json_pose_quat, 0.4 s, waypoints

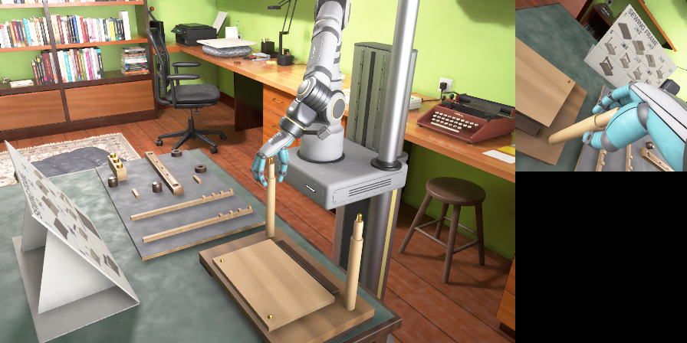R 363 207 188, -1 0 -100, 98 -18 -1, 28, tips 13 20 104, 21 60 105, 5 61 105. Base. Camera 829 972 620, -44 -79 -42, -87 49 0
{"arm": {"position": [0.363, 0.207, 0.188], "rotation": [0.004, -0.768, -0.641, 0.006], "gripper": 0.028, "thumb": [0.013, 0.020, 0.104], "index": [0.021, 0.060, 0.105], "middle": [0.005, 0.061, 0.105]}, "base": [0.000, 0.000, 0.000]}

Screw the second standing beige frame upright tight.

{"arm": {"position": [0.364, 0.206, 0.190], "rotation": [0.000, -0.488, -0.873, 0.002], "gripper": 0.027, "thumb": [0.012, 0.019, 0.105], "index": [0.020, 0.059, 0.105], "middle": [0.005, 0.059, 0.105]}}
